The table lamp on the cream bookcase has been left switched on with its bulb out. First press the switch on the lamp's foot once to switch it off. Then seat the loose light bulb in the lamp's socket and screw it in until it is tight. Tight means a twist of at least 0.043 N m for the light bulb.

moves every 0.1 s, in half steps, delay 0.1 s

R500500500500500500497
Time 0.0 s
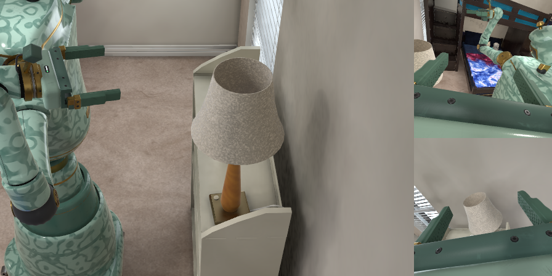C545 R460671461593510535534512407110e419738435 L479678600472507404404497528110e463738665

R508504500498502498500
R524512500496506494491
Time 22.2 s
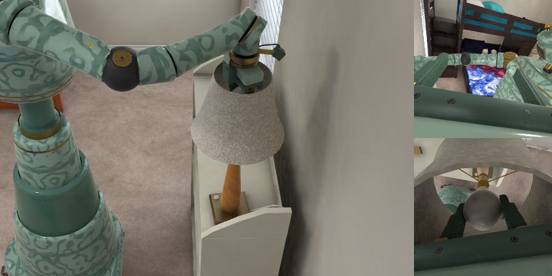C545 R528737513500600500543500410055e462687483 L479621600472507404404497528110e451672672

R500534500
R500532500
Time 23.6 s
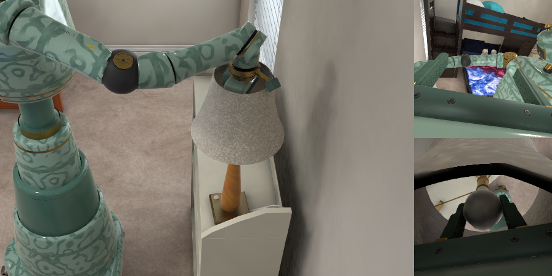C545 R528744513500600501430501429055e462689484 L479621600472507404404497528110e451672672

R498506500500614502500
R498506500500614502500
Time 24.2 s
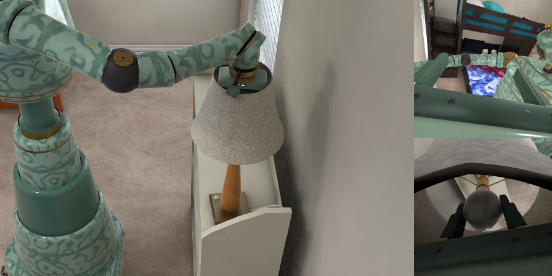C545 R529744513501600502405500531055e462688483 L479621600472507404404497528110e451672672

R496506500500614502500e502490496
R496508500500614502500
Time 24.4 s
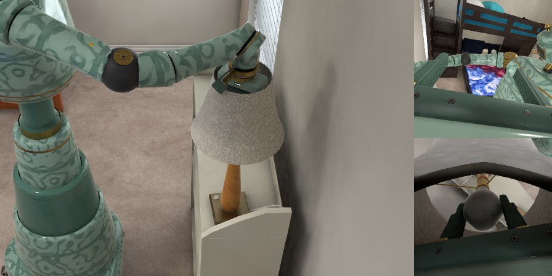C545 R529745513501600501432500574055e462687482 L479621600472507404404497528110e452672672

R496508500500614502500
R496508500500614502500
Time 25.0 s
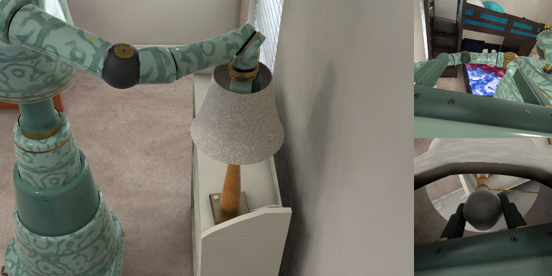C545 R529745513501600501546498589055e463684481 L479621600472507404404497528110e452672672

R496508500500614502500
R496508500500614502500e500486498
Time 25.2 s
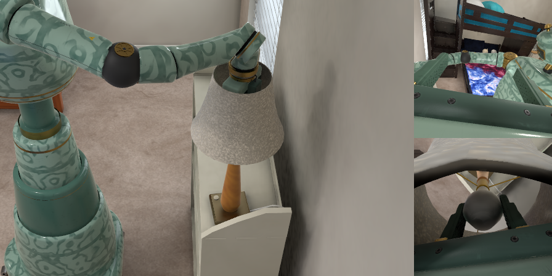C545 R529745513501600501577499564055e463683482 L479621600472507404404497528110e452672672

R496508500500614500500
R496508500500614502500
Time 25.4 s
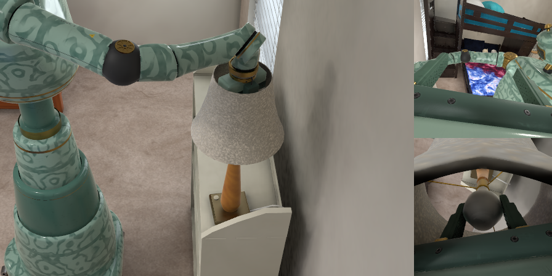C545 R529745513501600501593499538055e463681481 L479620600472507404404497528110e452672672

R496508500500606502500
R496508500500570502500
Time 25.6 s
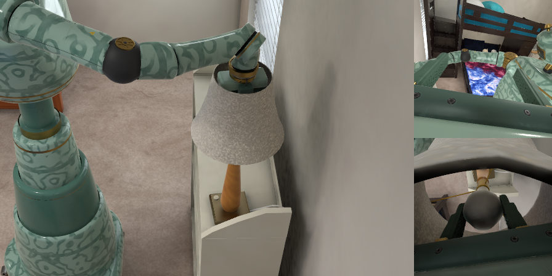C545 R529745513501600501600499493055e464680482 L479621600472507404404497528110e452672672

hold
hold
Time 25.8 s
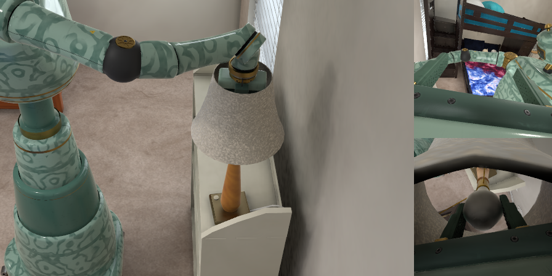C545 R529745513501600501599499488055e464680482 L479621600472507404404497528110e452672672

hold
R496504500
R496500500500500502512
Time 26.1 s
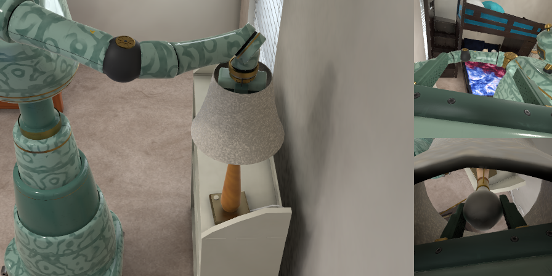C545 R529745513501600501599499488055e464680481 L479621600472507404404497528110e452672672

hold
hold
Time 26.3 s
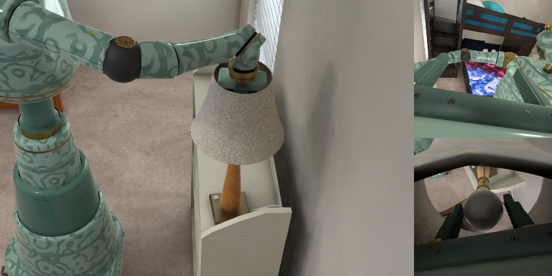C545 R528745513500600501599500488067e464680481 L479621600472507404404497528110e452672672

hold
R498498500500494500500
R498498500500456498500
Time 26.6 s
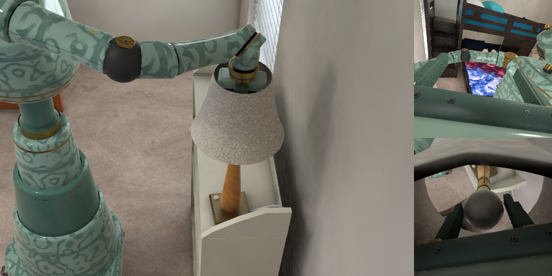C545 R528745513500600501599500488067e464680482 L479620600472507404404497528110e452672672

R498500500500414498500
R498500500500392500500
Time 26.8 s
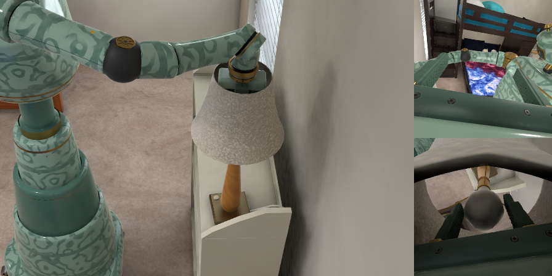C545 R528745513501600501600499509067e463681481 L479621600472507404404497528110e452672672

R498500500500388500500
R500498500500386500500
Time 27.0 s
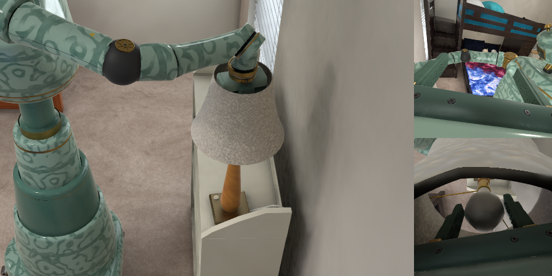C545 R528745513500600501589499546067e463682481 L479621600472507404404497528110e452672672

R500500500500386500500
R500500500502386500500
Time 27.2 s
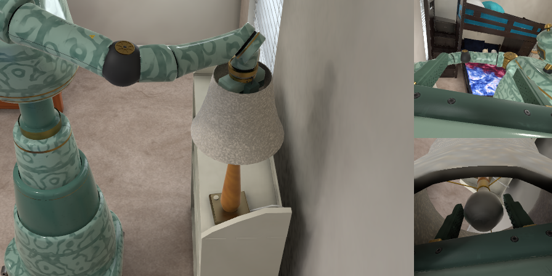C545 R528745513500600501554499584067e463684482 L479621600472507404404497528110e452672672

R498498500502388498500
R498498500500388498500
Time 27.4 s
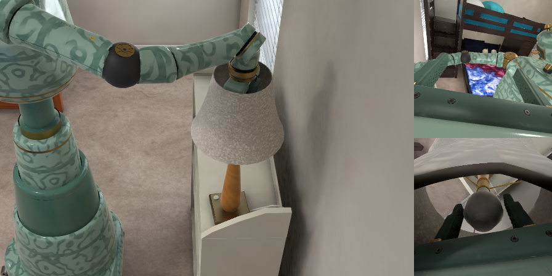C545 R528745513500600502517498599067e463685482 L479621600472507404404497528110e452672672

R498498500500388500500e498502500
R500500500500386500500
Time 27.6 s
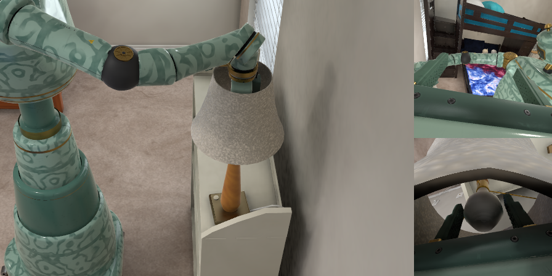C545 R528745513500600502477499597067e462685482 L479621600472507404404497528110e452672672

R500500500500386500500
R500500500500388500500
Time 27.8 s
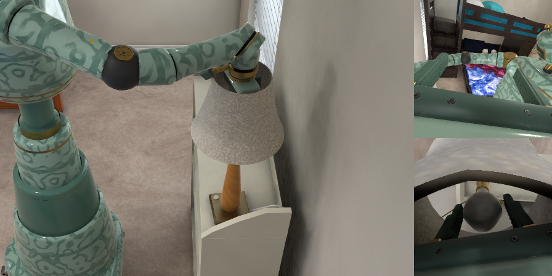C545 R528745513500600501440499580067e462686482 L479621600472507404404497528110e452672672

R498500500500388500500
R498498500500386498500
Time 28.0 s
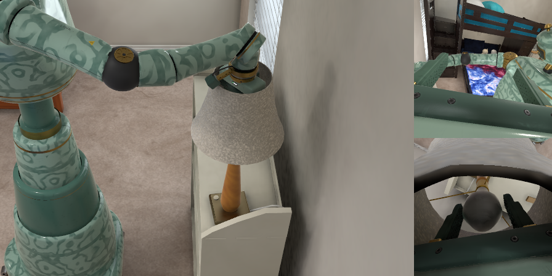C545 R528745513500600501413499550067e462687483 L479621600472507404404497528110e452672672

R500498500502386498500
R500500500500388500500
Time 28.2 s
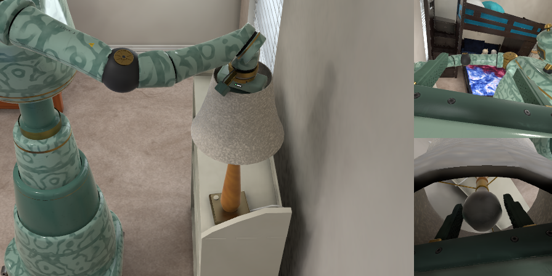C545 R528745513500600502401500511067e462688483 L479621600472507404404497528110e452672672

R498500500500388500500
R498498500500388500500
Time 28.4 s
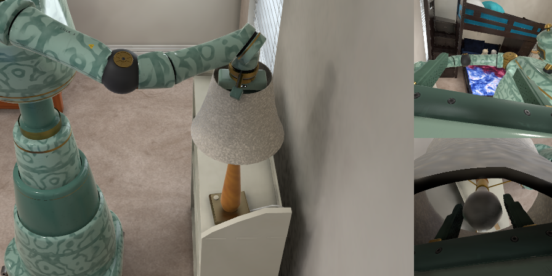C545 R528745513500600502404500471067e462689483 L479621600472507404404497528110e452672672

R498498500500388498500
R500500500500386498500
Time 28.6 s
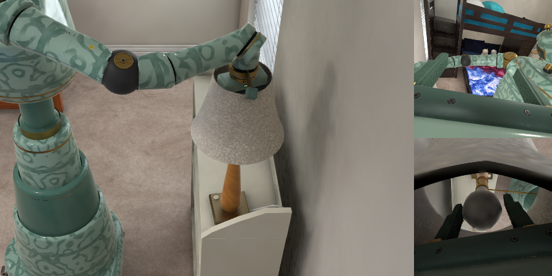C545 R528745513499600501417500444067e462690484 L479621600472507404404497528110e452672672

R500500500500394500500
R500498500500432500500
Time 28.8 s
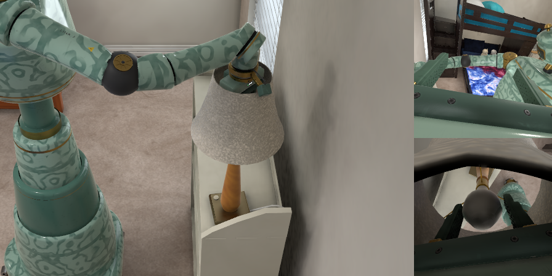C545 R528745513500600501446501416067e462691484 L479621600472507404404497528110e452672672

hold
R498500500500496500500
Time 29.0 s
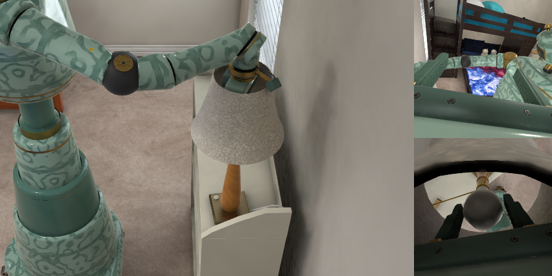C545 R528745513500600501464501407067e462691484 L479621600472507404404497528110e452672672

R498500500500500500494
hold
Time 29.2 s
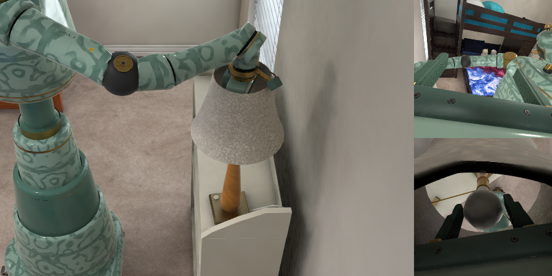C545 R528745513500600501464501407067e462691484 L479621600472507404404497528110e452672672

R498500500500500500494
R498500500500500500494
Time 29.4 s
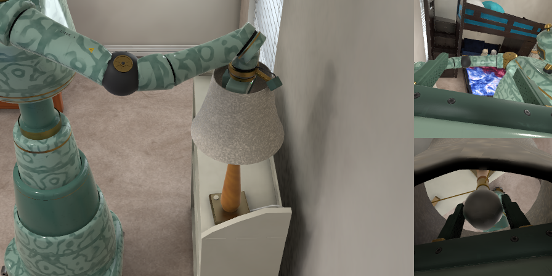C545 R528745513500600501464501407057e462691484 L479621600472507404404497528110e452672672

R498498500500500500494
R500498500e500490496
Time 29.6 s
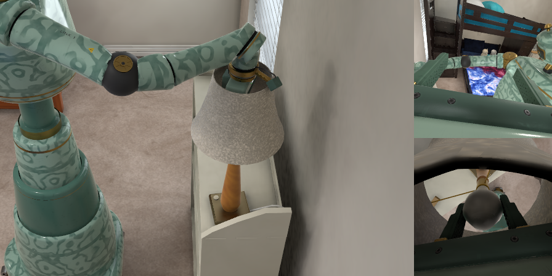C545 R528745513500600501464501407055e462691484 L479621600472507404404497528110e452672672

R500500500500508500500e500490496
R500500500500546500494e500496498
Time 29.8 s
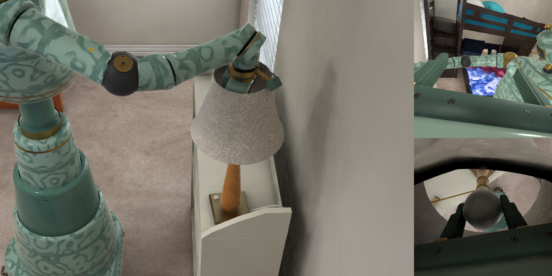C545 R528745513500600501464501407055e462690484 L479620600472507404404497528110e452672672

R500502500500588500500
R498502500500610500500
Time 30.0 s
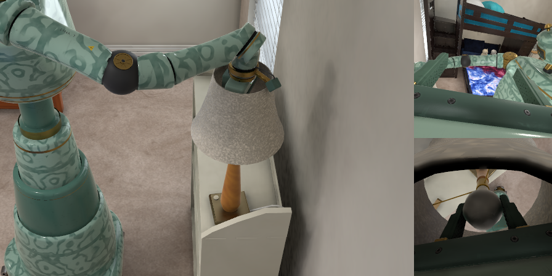C545 R528745513500600501437501422055e462690484 L479621600472507404404497528110e452672672

R498502500500614500500
R498504498500616500500
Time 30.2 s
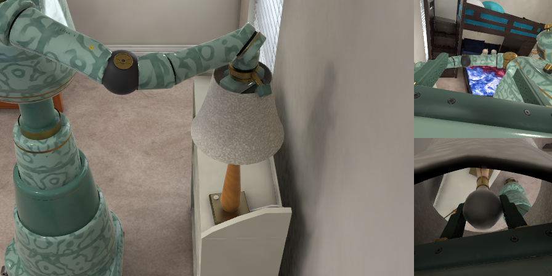C545 R528745513500600501417501445055e462689483 L479621600472507404404497528110e452672672

R498504498500616502500
R498504498500614502500
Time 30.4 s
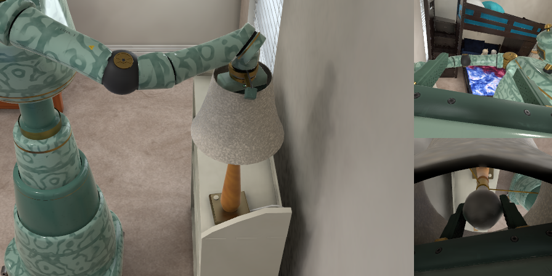C545 R528745513500600502400501494055e462689483 L479621600472507404404497528110e452672672

R498504498500614502500
R496504498500614502500
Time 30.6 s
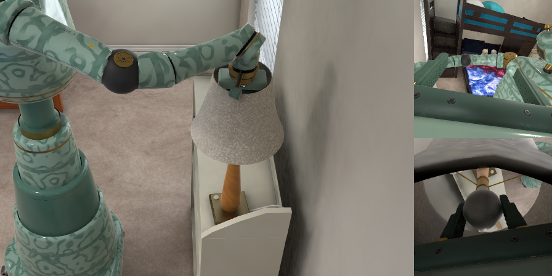C545 R529745513501600502406500534055e462688483 L479621600472507404404497528110e452672672

R496504498500614502500
R496504498500616502500e504486498
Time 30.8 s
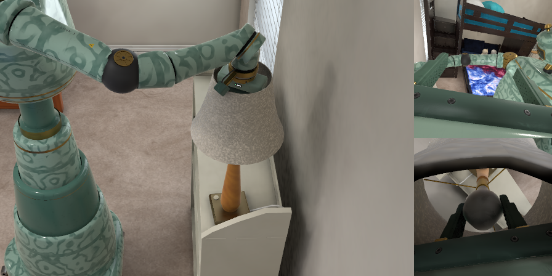C545 R529745513501600502421500561055e462688482 L479621600472507404404497528110e452672672

R496504498500616502500
R498504498500614502500
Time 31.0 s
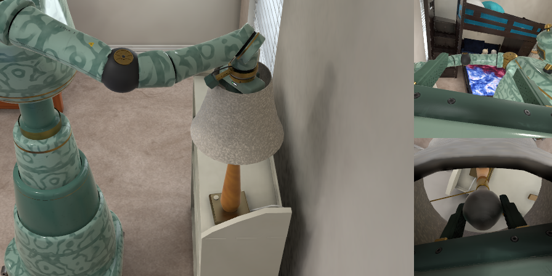C545 R528745513501600501462499592055e462686482 L479621600472507404404497528110e452672672

R498504500500614502500
R498504500500614502500
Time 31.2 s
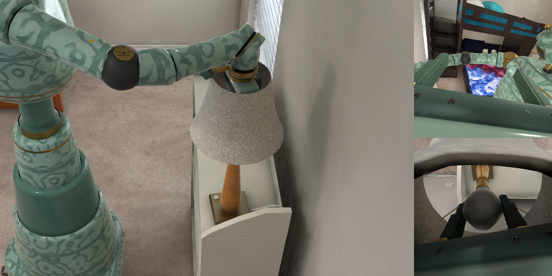C545 R529745513501600501501499600055e463685482 L479621600472507404404497528110e452672672

R496504500500616500500
R496504500500616500500
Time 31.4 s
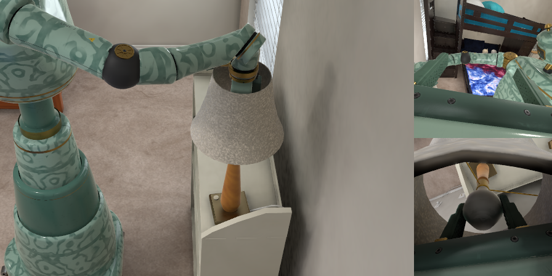C545 R529745513501600501542499591055e463684482 L479621600472507404404497528110e452672672

R496506500500614500500
R496506500500614502500
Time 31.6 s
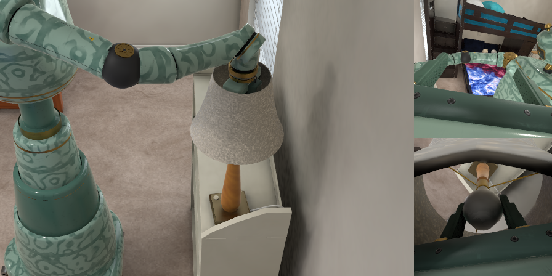C545 R528746513501600501575498566055e463683481 L479621600472507404404497528110e452672672

R496506500500610502500
R496506502500586502500
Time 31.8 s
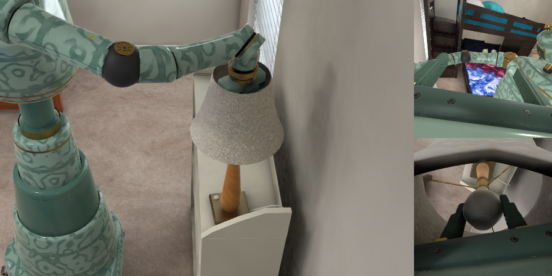C545 R528746513501600501595499532055e463682481 L479621600472507404404497528110e451672672

R496506502500558502500
R496506502500530502500
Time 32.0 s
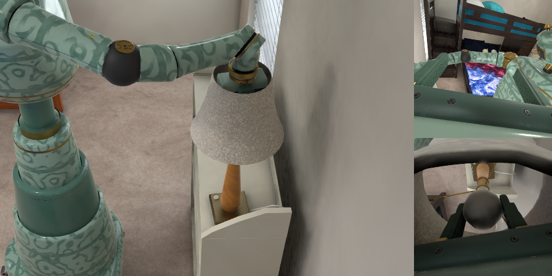C545 R528746513501600501599499510055e463682481 L479621600472507404404497528110e452672672

hold
hold
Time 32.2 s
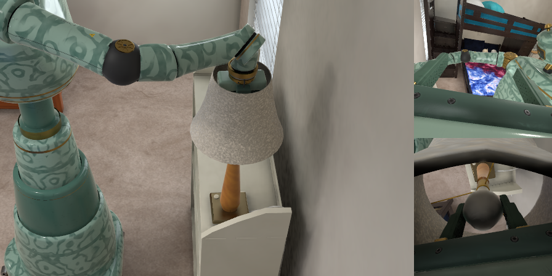C545 R528746513501600501600499506055e463682482 L478620600472507404404497528110e451672672

hold
hold
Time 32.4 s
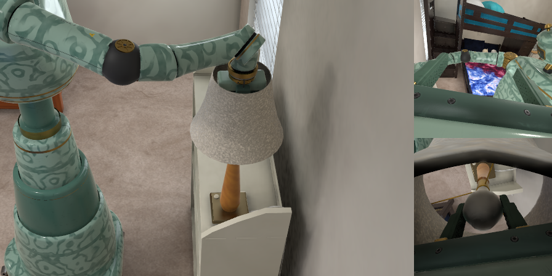C545 R528746513500600501600499506055e463682482 L479620600472507404404497528110e451672672

hold
R498502500
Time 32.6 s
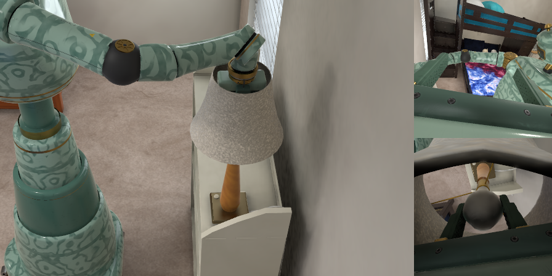C545 R528746513500600501600499506055e463682482 L478620600472507404404497528110e452672672

R498500500500500500511
hold
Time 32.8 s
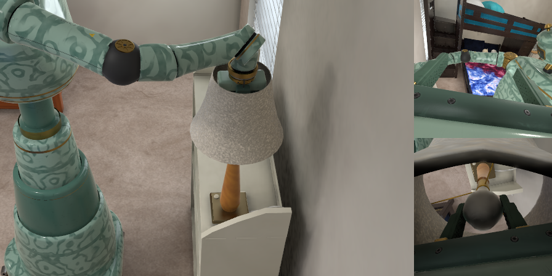C545 R528746513501600501600499506055e463682481 L479621600472507404404497528110e452672672

hold
hold
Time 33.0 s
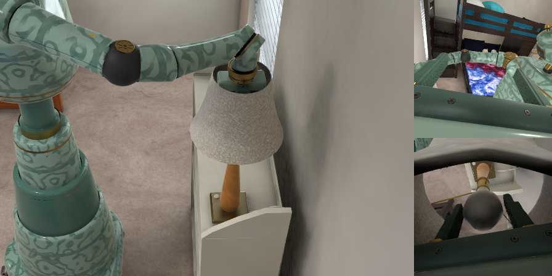C545 R528746513501600501600499506066e463682481 L479621600472507404404497528110e452672672

R498496500
R498484500498502500500
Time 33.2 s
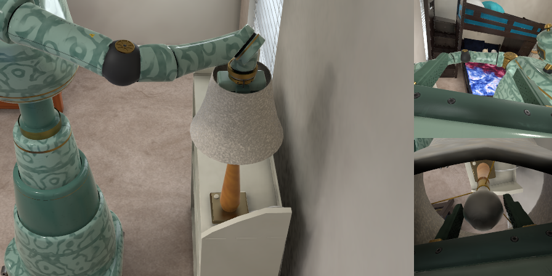C545 R528746513500600501600500506066e463682481 L479620600472507404404497528110e452672672

R500468498
R500452500500502500500
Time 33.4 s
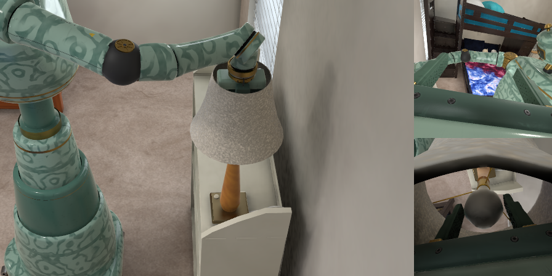C545 R528743513501600500600499505066e463680481 L479621600472507404404497528110e452672672

R498444500
R498440500500498500500
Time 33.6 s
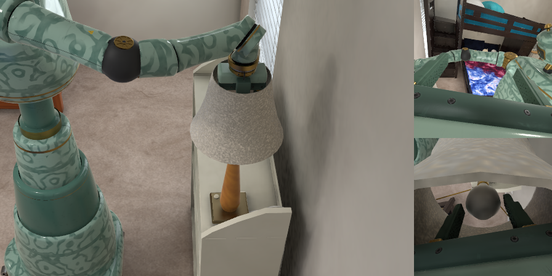C545 R528737513501600501600499505066e463677480 L479621600472507404404497528110e452672672

R500438498500494500500
R500426500500486500500
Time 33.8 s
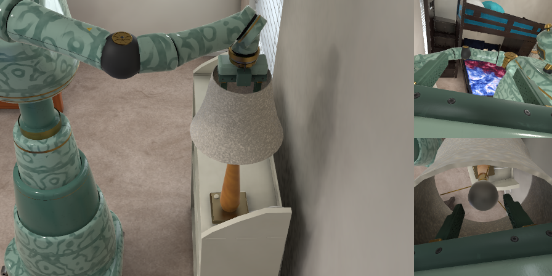C545 R528731513501600501600499506066e463674479 L479621600472507404404497528110e452672672

R500410498498480500500
R498400498498474500500
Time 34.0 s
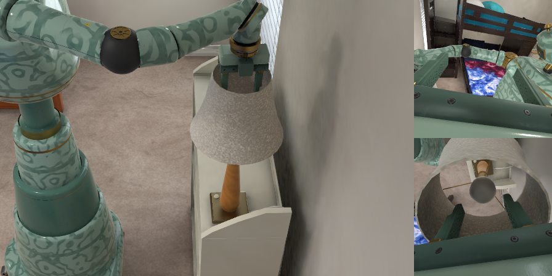C545 R528722513501600500599499513066e464670479 L479621600472507404404497528110e452672672

R494400500498470498500
R482420500496472488500
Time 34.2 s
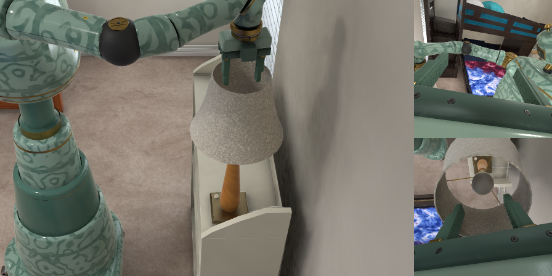C545 R528711513502600500597498524066e463665478 L479621600472507404404497528110e452672672

R472444498496476478500
R464462496496480472500
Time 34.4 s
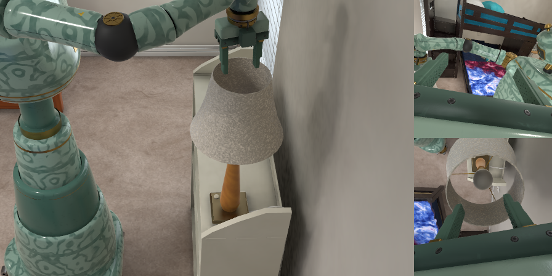C545 R524704513513599499593489534066e461662473 L479621600472507404404497528110e452672672

R460470496498482470500
R460474498498482470500
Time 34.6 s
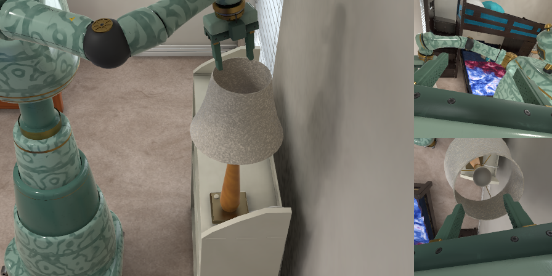C545 R521702512521598498590481539066e457662466 L479621600472507404404497528110e452672672

R462474500498482470500
R464474502496482472500
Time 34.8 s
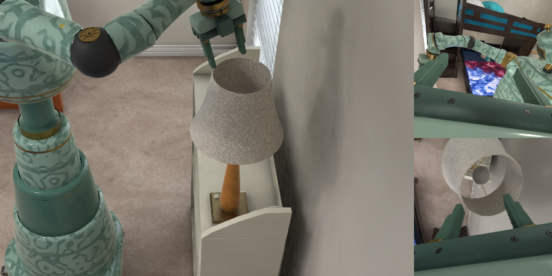C545 R517699512532595499585472545066e453663460 L479621600472507404404497528110e452672672

R466476502498484474500
R472482500498488480500
